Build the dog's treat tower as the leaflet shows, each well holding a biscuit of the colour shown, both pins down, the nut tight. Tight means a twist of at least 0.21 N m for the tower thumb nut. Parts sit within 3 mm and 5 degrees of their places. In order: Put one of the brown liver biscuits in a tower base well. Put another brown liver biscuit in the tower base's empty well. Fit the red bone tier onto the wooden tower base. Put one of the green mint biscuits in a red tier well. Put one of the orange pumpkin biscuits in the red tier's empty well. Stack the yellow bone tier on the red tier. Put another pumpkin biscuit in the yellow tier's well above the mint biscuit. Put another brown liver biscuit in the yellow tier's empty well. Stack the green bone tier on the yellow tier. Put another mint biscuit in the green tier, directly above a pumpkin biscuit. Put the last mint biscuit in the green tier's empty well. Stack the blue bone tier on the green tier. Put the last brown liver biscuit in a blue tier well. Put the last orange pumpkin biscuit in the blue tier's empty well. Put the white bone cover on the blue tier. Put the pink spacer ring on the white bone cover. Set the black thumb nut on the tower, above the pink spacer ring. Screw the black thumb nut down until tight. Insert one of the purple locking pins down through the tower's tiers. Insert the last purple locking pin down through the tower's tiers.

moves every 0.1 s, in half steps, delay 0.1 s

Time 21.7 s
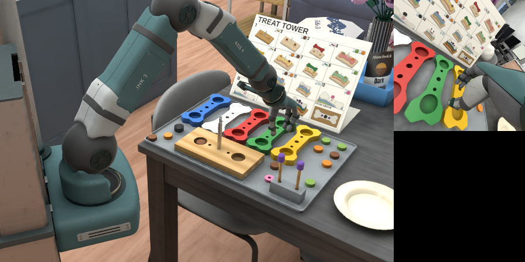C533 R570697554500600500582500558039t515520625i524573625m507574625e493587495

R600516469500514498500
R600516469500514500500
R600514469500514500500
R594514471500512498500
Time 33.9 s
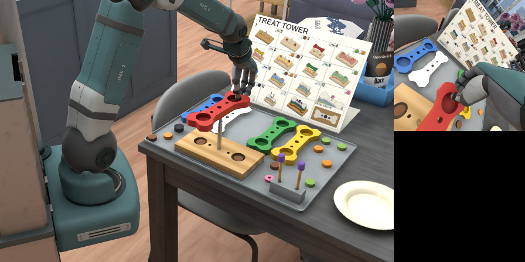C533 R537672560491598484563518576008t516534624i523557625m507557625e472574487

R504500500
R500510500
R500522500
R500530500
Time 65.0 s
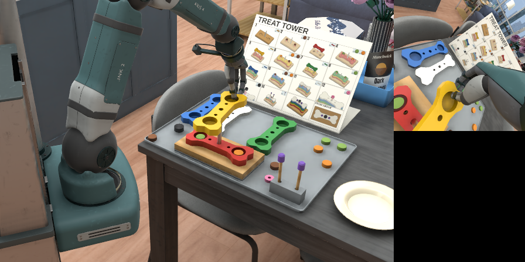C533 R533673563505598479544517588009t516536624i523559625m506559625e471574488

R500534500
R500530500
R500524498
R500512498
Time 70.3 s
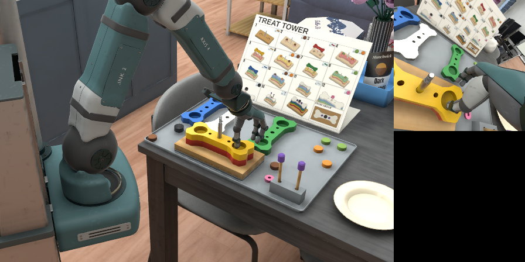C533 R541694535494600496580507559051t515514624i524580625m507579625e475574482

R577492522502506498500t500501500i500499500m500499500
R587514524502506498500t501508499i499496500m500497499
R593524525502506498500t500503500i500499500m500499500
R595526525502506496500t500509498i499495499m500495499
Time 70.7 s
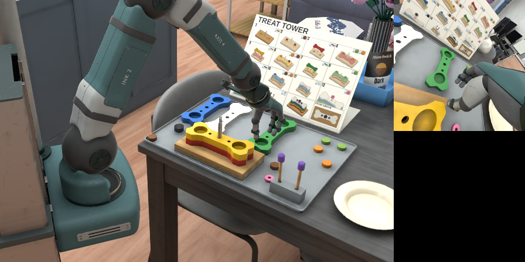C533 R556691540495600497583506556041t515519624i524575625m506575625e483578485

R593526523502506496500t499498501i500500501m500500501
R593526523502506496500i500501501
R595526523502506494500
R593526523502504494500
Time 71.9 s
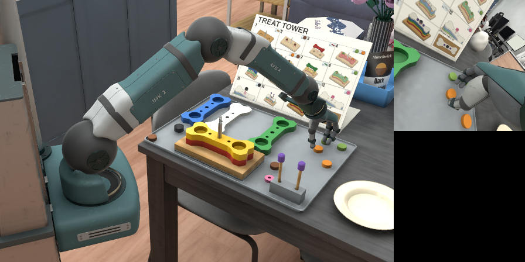C533 R598705551499600500587501550039t515520625i523574626m506573625e510605497

hold
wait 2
R500510500
R500518500t501507500i500493500m500495500
R500520500
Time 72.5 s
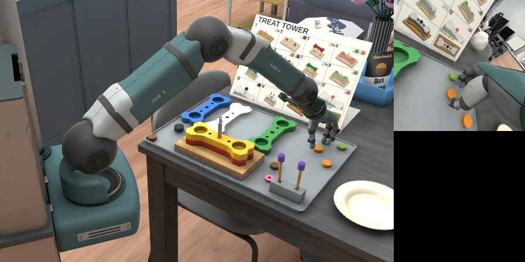C533 R597706551500600500587500550039t515520625i523574626m506573625e510605497

R500516500t500507500i500493500m500494500
Rt500506500i500493500m500494500
Rt500505500i500493500m500495500
Rt500500499i500498499m500494499
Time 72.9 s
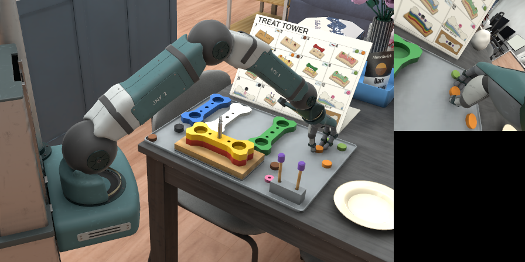C533 R597709551500600500587500550024t515527625i524566626m506567626e511607498

Rt500504498i500496498m500498499
Rt501508498i500496499
hold
Rt500506499
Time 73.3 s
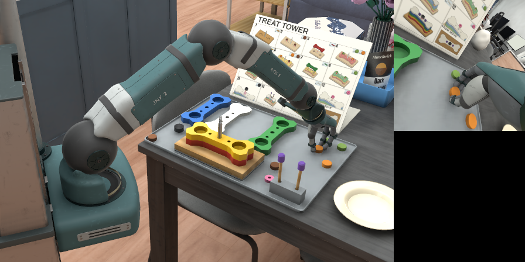C533 R597709551500600500587500550022t515527624i524563626m507565625e511607498

R498498500
R492484500
R480468501
R450464506500496498500
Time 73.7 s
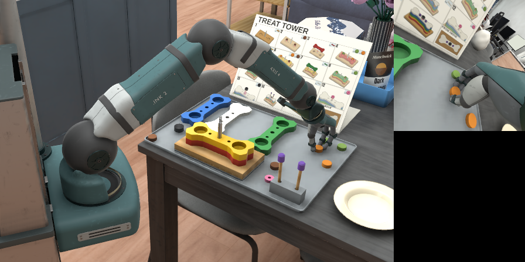C533 R597708551500600500587500550021t515528624i525563626m507565626e510606497

R419470510500492500500
R403472511500488500500
R399472513500488500500t501506499i499497499m500497499
R397472513500488502500
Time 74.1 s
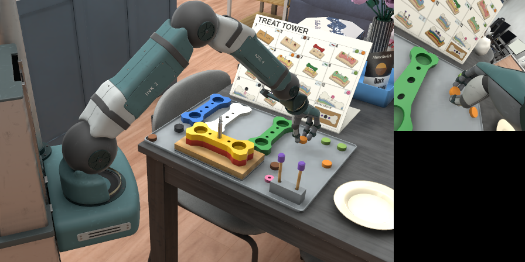C533 R584702553500600500585500553021t515528624i525563626m507566626e501594496

R395474515500486502500
R393474515500486502500
R393474515500484502500
R393474513498484502500
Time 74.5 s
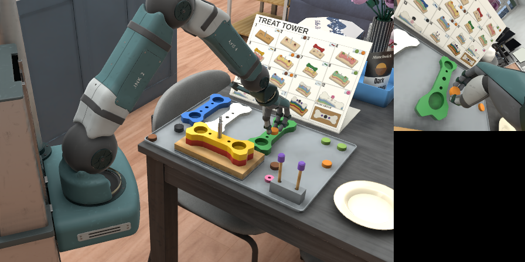C533 R560695555501600501578499562021t515529625i524563626m507565625e488584493

R393476511498484502500
R392482507500484502500
R390486503500484502500
R390492495500484502500
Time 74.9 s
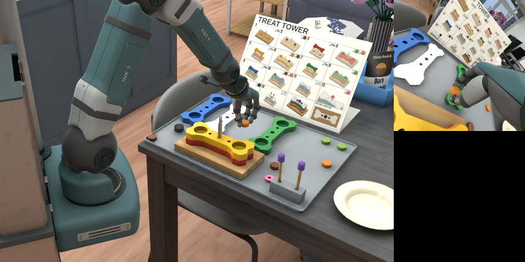C533 R538691557501600500570499571021t515529625i524563626m507565625e475576489

R393498487500484502500
R405502485500484500500
R421508486500486500500
R446516491500492502500
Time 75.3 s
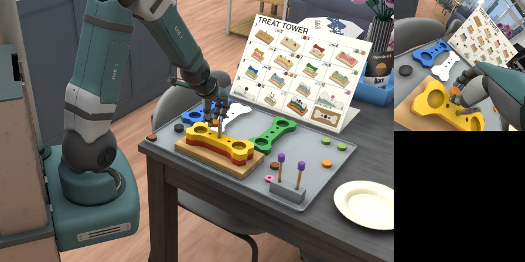C533 R516690554501600500562499579021t515528625i524564626m507565625e465571483

R470522499
R488516501500498502500
R496506502
hold
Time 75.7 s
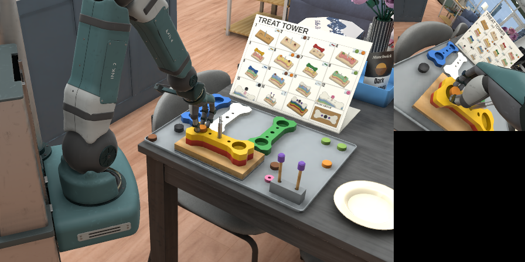C533 R509693552500600500558499581021t515528625i524564626m507565625e463571483

hold
hold
Rt500503499i499498499m500499499
Rt499500500i500499500m500499500
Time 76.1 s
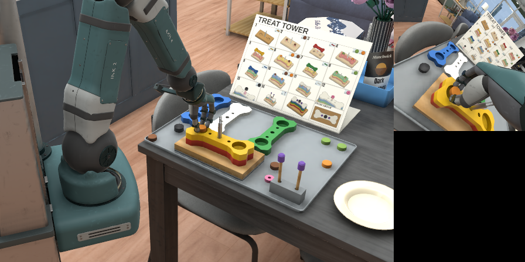C533 R509693552500600500558499581021t515528625i524564626m507565625e463571483

Rt500498500i500502500m500502500
Rt500496500i500504500m500505500
Rt500494500i500509500m500507500
Rt500496500i500507500m500505500
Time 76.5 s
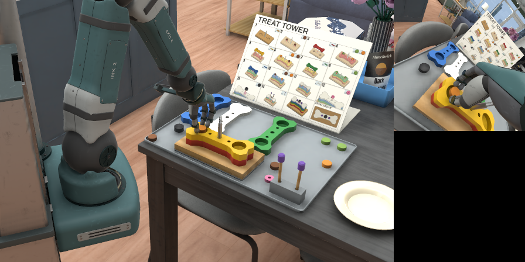C533 R509693552500600500558499581028t515525625i524567626m507568625e463571483

Ri500503500m500501500
hold
hold
hold
R508494504504502496500
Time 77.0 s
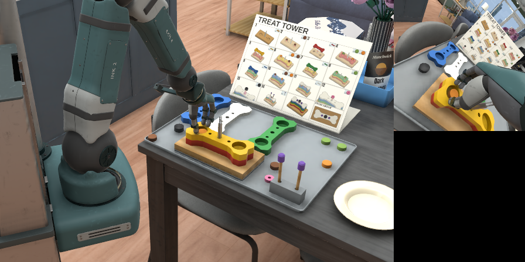C533 R509693552500600500558499581034t515522625i524571626m507571625e463571483

R515490511510502493500
R521492513512502491500t500501500
R521496513512502491500
R517506511510502493500
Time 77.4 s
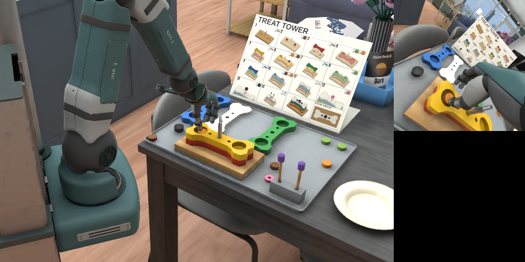C533 R512692555505600507559491580034t515522625i524571626m507571625e464571483

R508514504
R500512504502500498500
R496504504
R494502504500498500500
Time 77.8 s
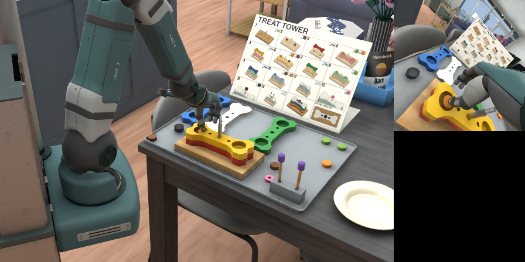C533 R513694557508599511559486580033t515523625i524571626m507571625e466572486

R494502502t501499500
hold
R498498500
R500490496t500498500
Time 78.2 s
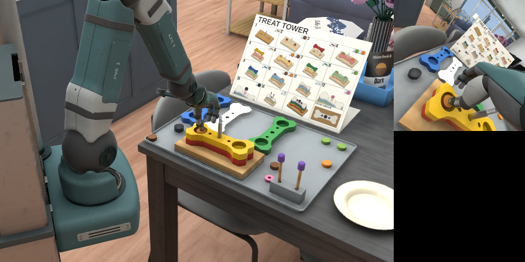C533 R513694557508599511558487580033t515523624i524571626m507571625e466572486

R500484490
R501484484500502500500t500499500
R503488482502504500500t500501500
R503494488t500501500
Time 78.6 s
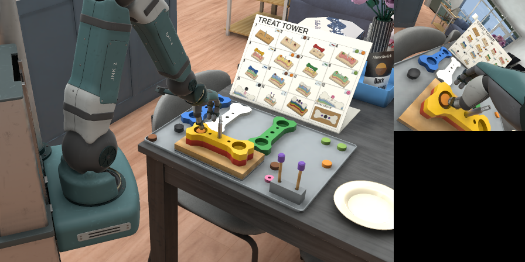C533 R513691555508599511559486580035t515522625i524571626m507571625e464571483

hold
hold
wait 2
R506480500498500500500
R516462503498502500500t500497500i500502499m500503500
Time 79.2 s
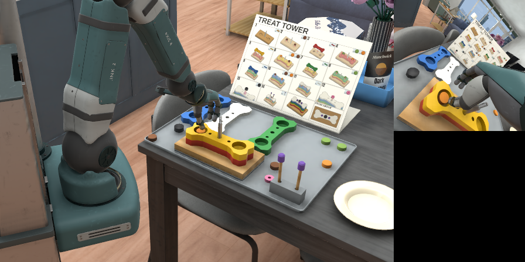C533 R513690554508599511560486579034t515523625i524571626m507571625e463571482

R544460510498508502500
R575472516494512506500
R596490507492516506500
R601502487494518506500
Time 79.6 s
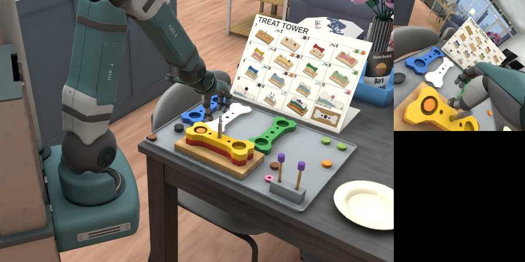C533 R519684555507599509563488577038t515520625i524573625m507573625e463570480

R596514463496522504500
R591522444496522504500
R584528430496522504500
R578530424496524504500
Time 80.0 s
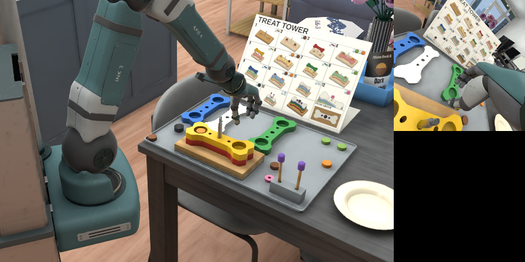C533 R541686550503600503575495566039t515520625i524573625m507574625e473574484

R574534422498522504500
R570540423498520502500
R555552439498516502500
R538562456498512502500
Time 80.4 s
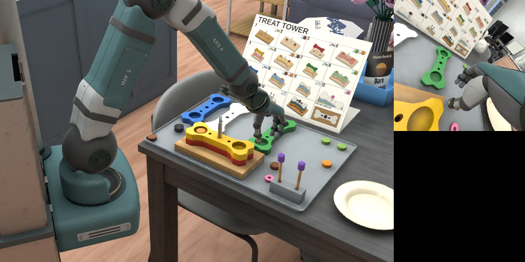C533 R557693535500600501585499553039t515520625i524573625m507574625e482577483

R519558475
R507544488
R502522496
hold
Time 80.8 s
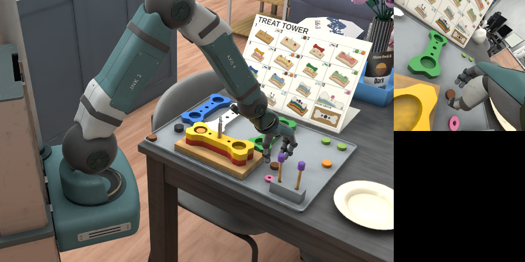C533 R562704529499600500588501548039t515520625i524573625m507574625e491582486

hold
hold
hold
R500510500
R500518500t500506500i500496500m500495500
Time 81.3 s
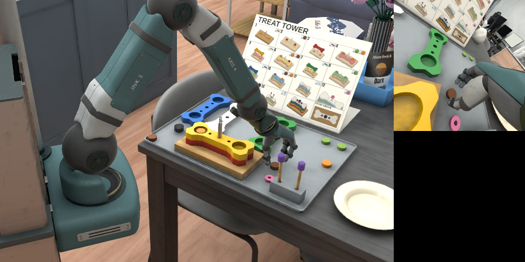C533 R562705529500600500588500548039t515520625i524573625m507574625e491583486

R500520500
R500516500t500506500i500496500m500495500
R500508500t500505500i500496500m500495500
Rt500505500i500496500m500495500
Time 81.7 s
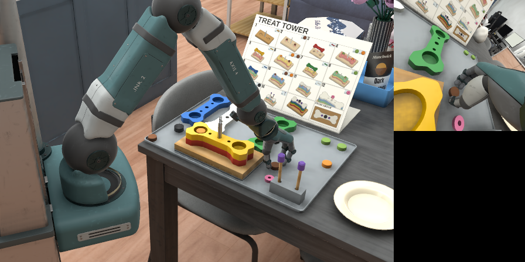C533 R562709529500600500588500548029t515525625i524570625m507569625e494584487

Rt500505500i500496500m500495500
Rt499500500i500496501m500499500
Rt500502499i499500500m500498499
R498502500t500506498i499499499m500497498
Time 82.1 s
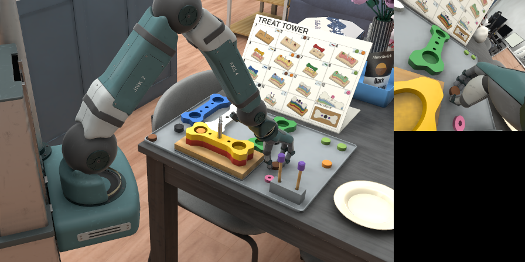C533 R562709529500600500588500548023t515528625i524566626m507565626e494585487

Rm500497499
R500496500i500498499m500497499
R500478500t500506499
R496456500
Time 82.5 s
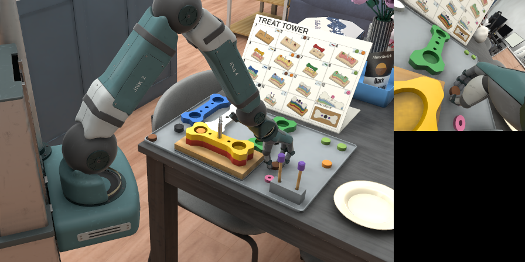C533 R562709529500600500588500548022t515529624i524566625m507565625e494585487

R484432501500498498500
R466418504500494500500
R437426509500492500500
R417444512500488500500
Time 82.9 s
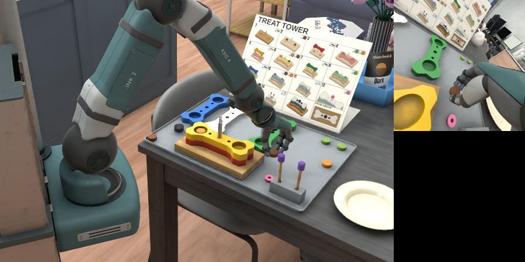C533 R559698529500600500587500549022t515529624i524566625m507565625e484578482

R413464514500486502500
R419480514500488502500
R439502511500490502500
R460518508500492502500
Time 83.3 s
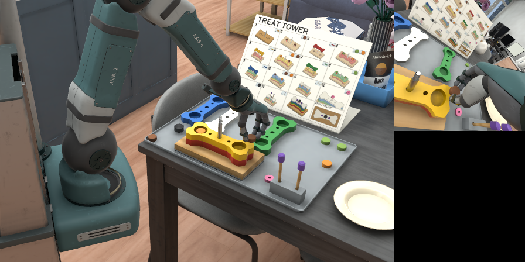C533 R541687531500600500582500557022t515529624i524566625m507565625e469571477

R480530507
R492532504
R498522502
hold
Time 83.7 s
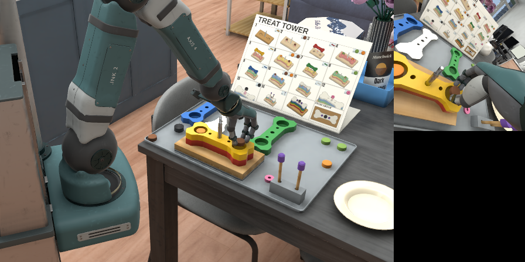C533 R536692532500600500580500560022t515529624i524566625m507565625e470572479

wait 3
R500500498
Rt500504499
Rt500501500i500499500m500499500
R500500498500500500500t500499500i500501500m500501500
Rt500497500i500504500m500503500
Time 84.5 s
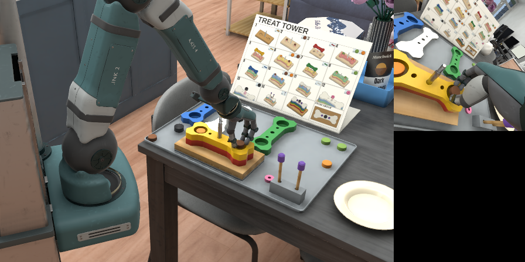C533 R535694532500600500580500560022t515529624i524566625m507565625e471572479

Rt500495500i500505500m500505500
Rt500496500
Rt500497500i500501500m500503500
Rt500498500
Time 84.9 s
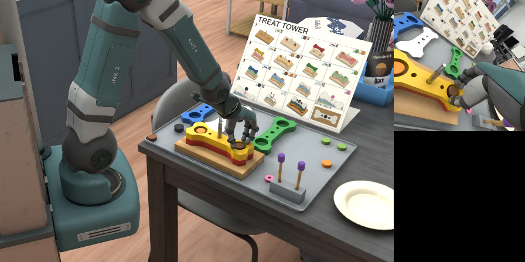C533 R535694532500600500580500560031t515524625i524571625m507570626e471572479

hold
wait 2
R508494508504500494500
R517488515508500490500
R523490519509500486500
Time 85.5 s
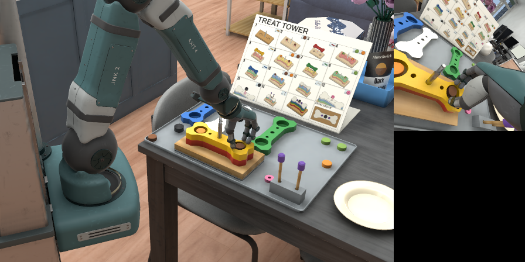C533 R536693533501600501580498560034t515523625i524571625m507571626e471572479

R523496519511500487500
R517506515508500490500
R510514506504500494500
R502512500
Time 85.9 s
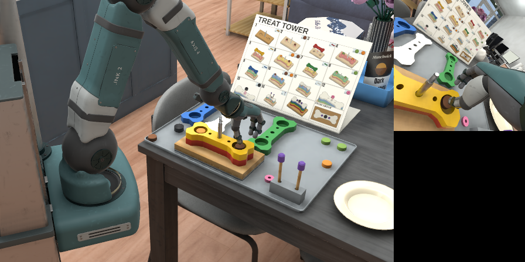C533 R541692537510599508579488560034t515523625i524571625m507571626e473573481

R496504494
R494500494
R496502494
hold
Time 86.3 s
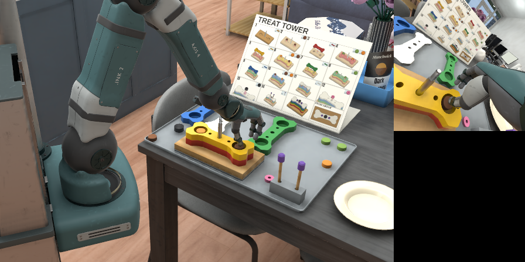C533 R541693536511599508579486559033t515523624i524571625m507571626e474573481

R500500498
R500490496t500499500
R500482490500502500500
R501484484500504500500
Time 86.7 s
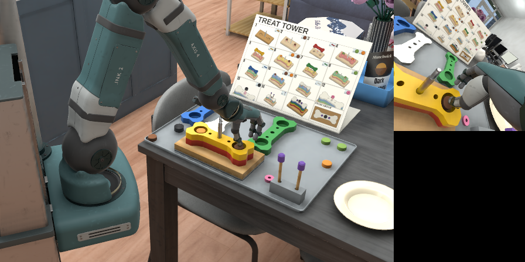C533 R541693536511599508579486559033t515523625i524571625m507571626e473573481

R503488484
R502494490500502500500
hold
hold
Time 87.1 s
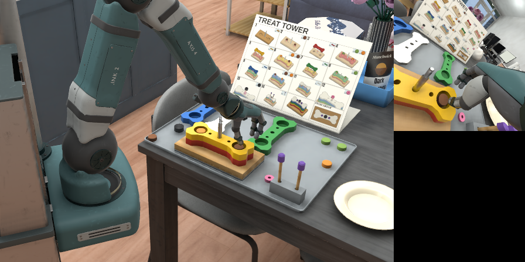C533 R541690533511599508581486558034t515522624i524571625m507571626e471572478

hold
hold
R509496512498498502500t500505500i500496501m500494500
R521496529496496504500
R536502550494492506500t500505500i500495500
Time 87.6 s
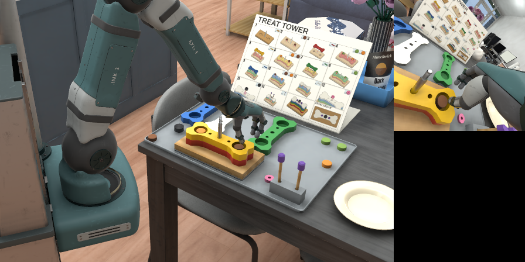C533 R542690535510599507580488558029t515525624i524569626m507568626e471572479

R547510566490490507500t500504499m500498499
R552516577488488509500t500506499i499497499m500497499
R556518581488488509500t500501500m500499500
R558516585488488507500t500503500i500497500m500498500
